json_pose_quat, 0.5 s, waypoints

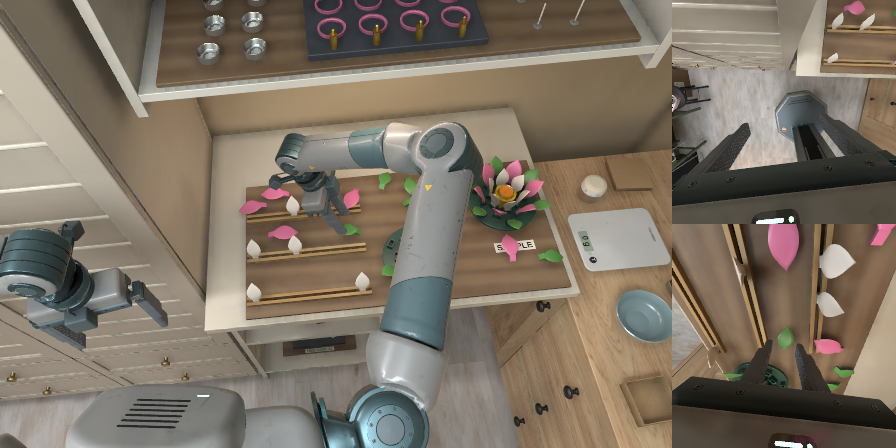R 592 -309 67, -16 -32 -94, 92 -39 -3, 43. L 344 140 322, 0 0 -100, 0 -100 0, 128. Base. Camera -17 -174 1120, 50 -10 -86, -26 -97 -4
{"right": {"position": [0.592, -0.309, 0.067], "rotation": [0.088, 0.820, 0.544, -0.157], "gripper": 0.043}, "left": {"position": [0.344, 0.140, 0.322], "rotation": [0.000, -1.000, 0.000, 0.001], "gripper": 0.128}, "base": [0.000, 0.000, 0.000]}

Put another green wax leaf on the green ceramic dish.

{"right": {"position": [0.588, -0.323, 0.027], "rotation": [0.104, 0.825, 0.531, -0.163]}}
